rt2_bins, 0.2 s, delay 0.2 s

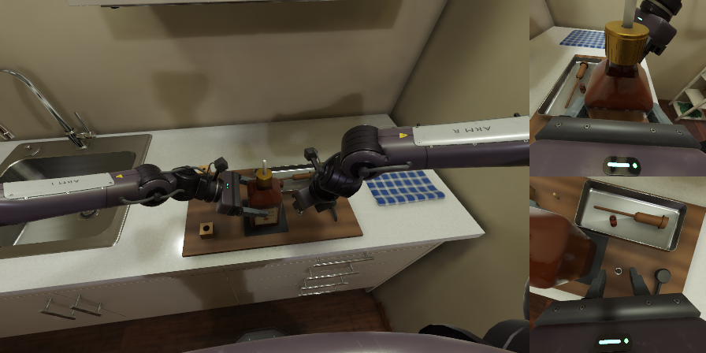R 466 -163 85, 36 13 -92, 34 -94 0, 42. L 479 -42 104, 0 -89 -45, -100 0 0, 88. Base. Camera 133 -9 610, 64 -8 -76, -12 -99 0

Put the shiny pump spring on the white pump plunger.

0 129 128 115 128 128 128 158 128 128 128 128 128 128 80 128 128 128
